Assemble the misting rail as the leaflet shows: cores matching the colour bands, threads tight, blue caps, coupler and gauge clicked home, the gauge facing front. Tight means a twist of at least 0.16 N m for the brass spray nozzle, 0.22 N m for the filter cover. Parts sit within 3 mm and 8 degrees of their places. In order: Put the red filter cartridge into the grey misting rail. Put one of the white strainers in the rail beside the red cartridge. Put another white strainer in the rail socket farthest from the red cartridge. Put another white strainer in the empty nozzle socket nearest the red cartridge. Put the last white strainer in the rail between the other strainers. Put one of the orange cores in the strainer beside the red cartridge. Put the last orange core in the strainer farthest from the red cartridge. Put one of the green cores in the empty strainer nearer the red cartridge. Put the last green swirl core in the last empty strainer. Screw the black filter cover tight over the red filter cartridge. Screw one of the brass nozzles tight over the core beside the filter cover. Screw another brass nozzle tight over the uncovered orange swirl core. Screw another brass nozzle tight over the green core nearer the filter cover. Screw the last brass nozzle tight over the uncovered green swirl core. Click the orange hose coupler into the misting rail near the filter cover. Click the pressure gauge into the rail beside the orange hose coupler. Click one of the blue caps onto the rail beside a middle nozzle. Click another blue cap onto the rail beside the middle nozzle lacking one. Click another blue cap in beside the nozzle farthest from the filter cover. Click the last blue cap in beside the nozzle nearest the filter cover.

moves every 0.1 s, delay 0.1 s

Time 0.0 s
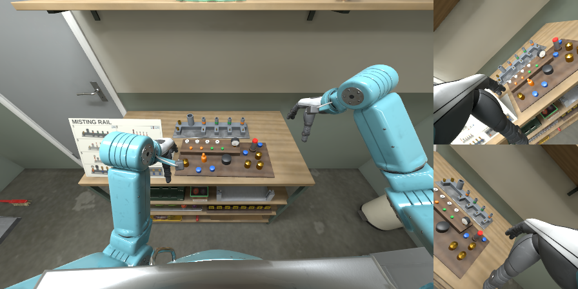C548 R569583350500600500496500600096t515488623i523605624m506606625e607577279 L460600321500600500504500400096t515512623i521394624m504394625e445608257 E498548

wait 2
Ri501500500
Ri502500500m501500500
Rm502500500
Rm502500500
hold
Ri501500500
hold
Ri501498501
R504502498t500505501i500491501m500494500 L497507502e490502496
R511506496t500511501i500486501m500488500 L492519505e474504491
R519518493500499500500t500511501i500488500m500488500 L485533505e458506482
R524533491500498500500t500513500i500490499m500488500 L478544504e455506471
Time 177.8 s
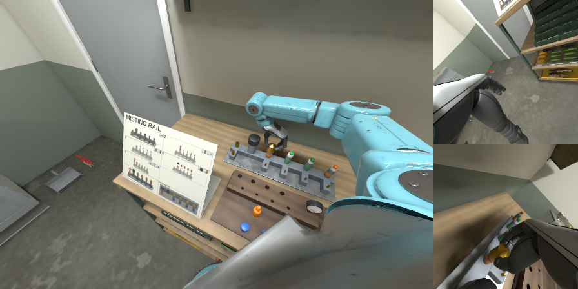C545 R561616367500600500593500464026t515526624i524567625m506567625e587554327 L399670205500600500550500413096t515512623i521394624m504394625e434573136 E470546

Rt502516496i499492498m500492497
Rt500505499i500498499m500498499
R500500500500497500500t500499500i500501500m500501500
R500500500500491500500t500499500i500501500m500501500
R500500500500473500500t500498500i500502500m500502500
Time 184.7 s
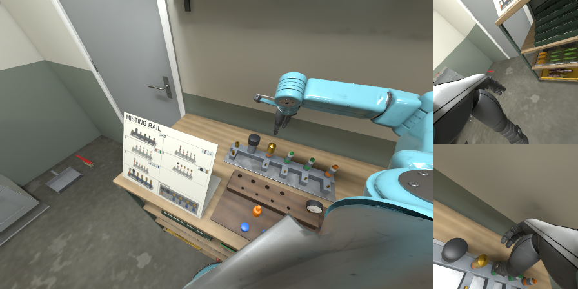C545 R560589365500600500566500575042t514518624i524575625m507576625e609540310 L399669205500600500550500413096t515512623i521394624m504394625e434573136 E470546

R495480487500463501500
R493491484500463501500e517486466
R491502482500463501500e515491467
R491513482499463501500e512490470
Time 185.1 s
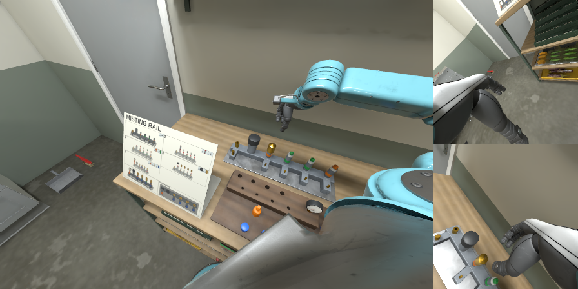C545 R558580360500600500511500599042t515518624i524575625m507576625e618533297 L399669205500600500550500413096t515512623i521394624m504394625e434573136 E470546

R493520484499463500500e509490475
R495527487500463500500e505493483
R495530489500464501500e503496490
R497531492499468501500
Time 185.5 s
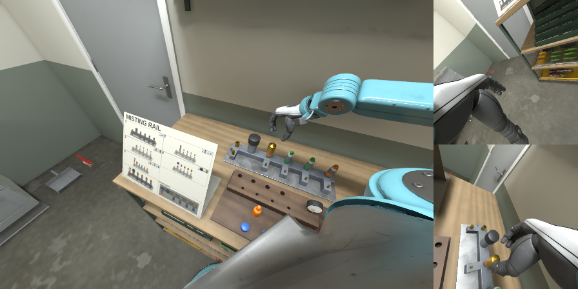C545 R555588353501600500458500591042t515518624i524575625m507576625e622529286 L399669205500600500550500413096t515512623i521394624m504394625e434572136 E470546

R499529496499475500500
R499518499500486500500
hold
R500501499500499500500
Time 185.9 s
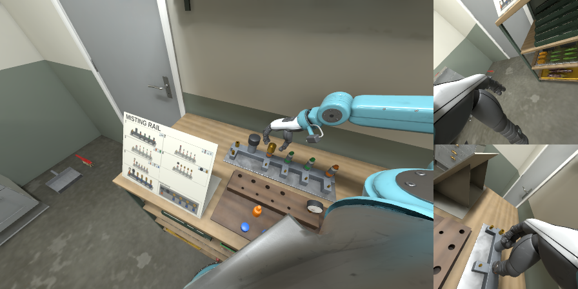C546 R554598351500600500428500570042t515518624i524575625m507576625e622529287 L399669205500600500550500413096t515512623i521394624m504394625e434572136 E470546

hold
hold
B499500499
B494495494
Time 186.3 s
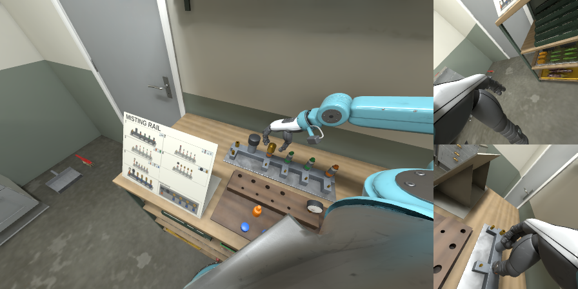C545 R554599351500600500428500569042t515518624i524575625m507576625e622529287 L399669205500600500550500413096t515512623i521394624m504394625e434572136 E470546

B485487486
B474477476
B465470468
B459464462
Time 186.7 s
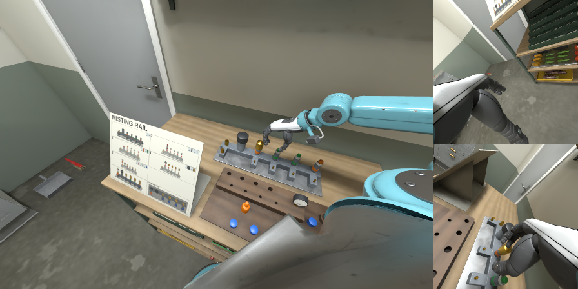C546 R554599351500600500428500569042t515518624i524575625m507576625e619529289 L399669205500600500550500413096t515512623i521394624m504394625e433572136 E470546

B455462458
B454462457
B456463459
B461467464
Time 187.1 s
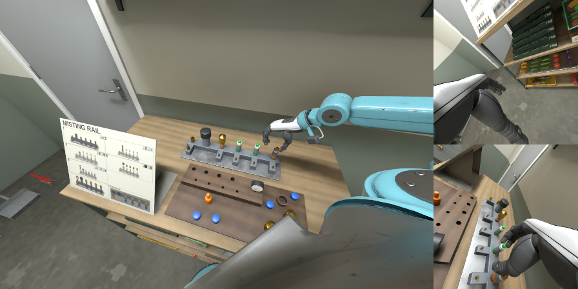C545 R554599351500600500428500569042t515518624i524575625m507576625e617529290 L399669205500600500550500413096t515512623i521394624m504394625e432572136 E470546

B469474471
B478482480
B489491490
R498500501
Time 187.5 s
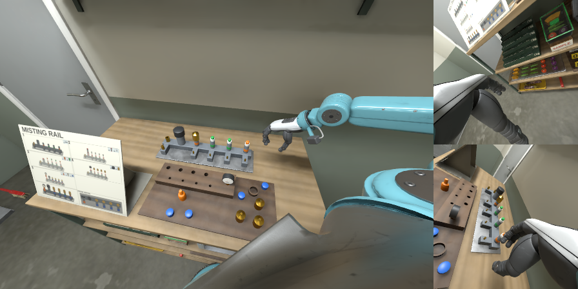C545 R554599351500600500428500569042t515518624i524575625m507576625e620529288 L399669205500600500550500414096t515512623i521394624m504394625e433572136 E470546

hold
hold
hold
hold
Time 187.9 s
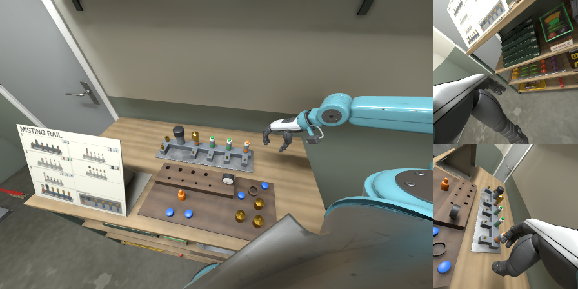C545 R554599351500600500428500569042t515518624i524575625m507576625e622529287 L399669205500600500550500413096t515512623i521394624m504394625e434572136 E470546

hold
hold
hold
R499500498500499500500
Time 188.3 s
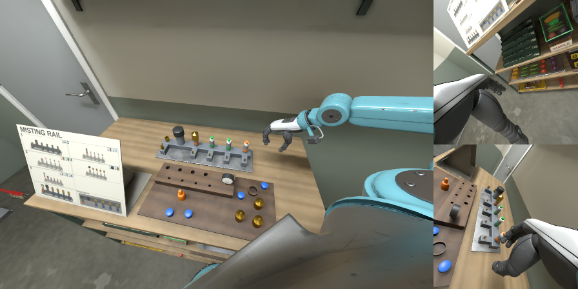C545 R554599351500600500428500569042t515518624i524575625m507576625e622529287 L399669205500600500550500413096t515512623i521394624m504394625e434572136 E470546

R493499489500495500500
R485499478500488500500
R477503465500478500500
R472507457500470500500
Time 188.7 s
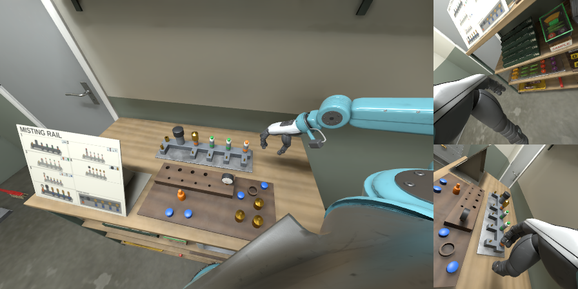C545 R550598344500600500420500560042t515518624i524575625m507576625e622528287 L399669205500600500550500413096t515512623i521394624m504394625e434572136 E470546

R471511456500465500500
R472512458499463500500
R472513459499462500500
R473514460499462501500
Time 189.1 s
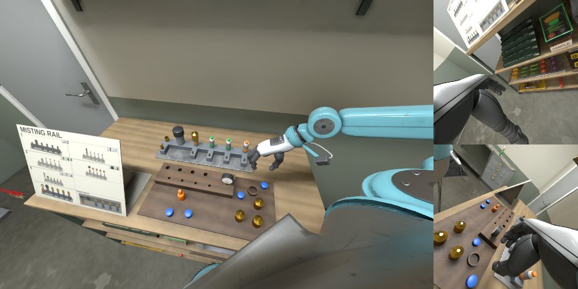C545 R538603326501600500401501513042t515518624i524575625m507576625e621530291 L399669205500600500550500413096t515512623i521394624m504394625e434572136 E470546

R474517460499462500500
R474519461500462500500
R474523461500464500500
R475528462499467500500
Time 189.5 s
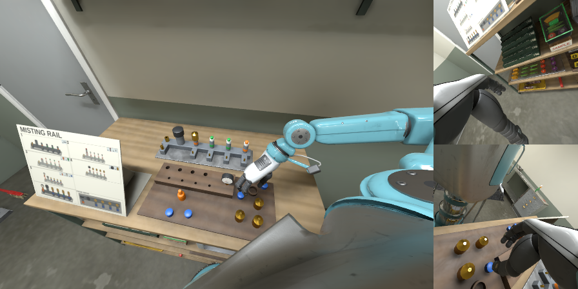C545 R527610309500600500409500459042t515518624i524575625m507576625e614539303 L399669205500600500550500413096t515512623i521394624m504394625e434572136 E470546

R481529470499474500500
R488527482500483500500e478521520
R495519492500492500500
R498510498
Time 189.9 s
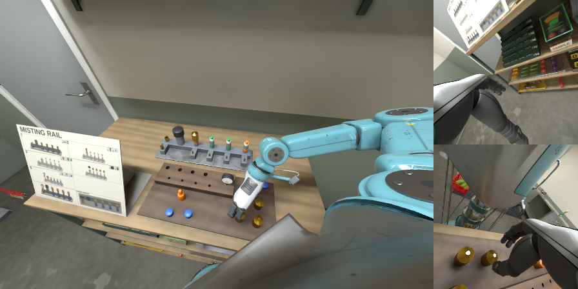C545 R520622298500600500427500431042t515518624i524575625m507576625e603551316 L399669205500600500550500413096t515512623i521394624m504394625e434572136 E470546

hold
R500501500500500500500
hold
hold
R500506500
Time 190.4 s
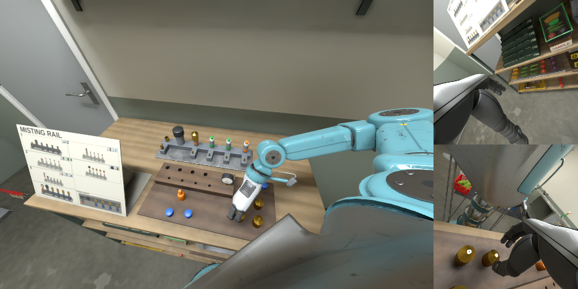C545 R520624298500600500428500431042t515518624i524575625m507576625e602552317 L399669205500600500550500413096t515512623i521394624m504394625e434572136 E470546

R500512500
R500519500
R500522501
R500518501
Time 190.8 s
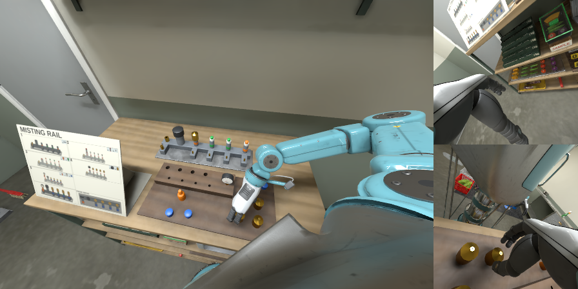C545 R520630298500600500428500431042t515518624i524575625m507576625e601554317 L399669205500600500550500413096t515512623i521394624m504394625e434572136 E470546

R500510500
R500504500
hold
R500500500
